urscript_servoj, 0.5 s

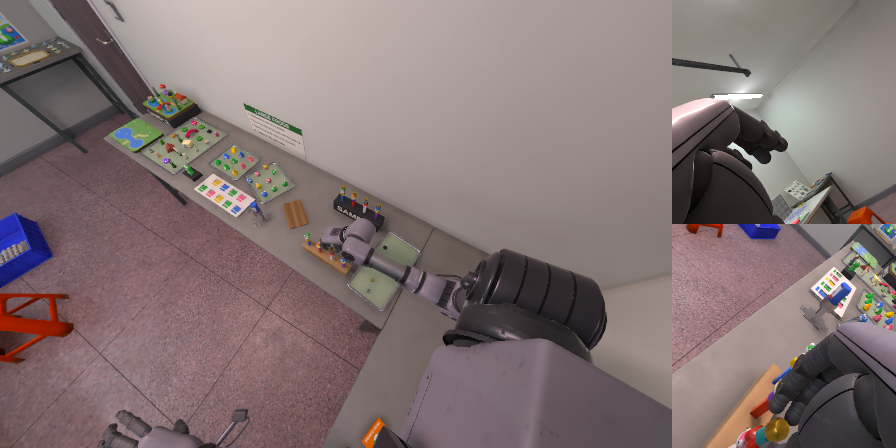R joints -13 18 105 20 -55 -5, 409 -346 162, -1 -1 -100, 99 15 -1, 21, tips 15 28 124, 22 65 125, 5 65 125, -11 40 66, -27 38 59. L joints -26 8 136 136 32 -134, 443 257 383, 75 26 -61, -59 -17 -79, 96, tips 15 12 123, 26 -105 124, 5 -106 125, -16 -106 122, -40 -102 103. Torso joints 666. Base. Camera 197 -55 983, 28 -42 -87, -83 -55 0
servoj([-0.2252, 0.3078, 1.8343, 0.3422, -0.9654, -0.0866]) # right
rq_move(198) # right
set_thumb([0.015, 0.028, 0.124]) # right
set_index([0.022, 0.065, 0.125]) # right
set_middle([0.005, 0.065, 0.125]) # right
set_ring([-0.011, 0.040, 0.066]) # right
set_little([-0.027, 0.038, 0.059]) # right
servoj([-0.4481, 0.1468, 2.3763, 2.3740, 0.5505, -2.3368]) # left
rq_move(0) # left
set_thumb([0.015, 0.012, 0.123]) # left
set_index([0.026, -0.105, 0.124]) # left
set_middle([0.005, -0.106, 0.125]) # left
set_ring([-0.016, -0.106, 0.122]) # left
set_little([-0.040, -0.102, 0.103]) # left
set_torso([0.666])
set_base([0.000, 0.000, 0.0000])

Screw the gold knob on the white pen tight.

servoj([0.0258, 0.4972, 1.5940, 1.1038, -1.4096, -1.2726]) # right
set_middle([0.005, 0.064, 0.125]) # right
servoj([-0.4478, 0.1460, 2.3762, 2.3721, 0.5505, -2.3367]) # left
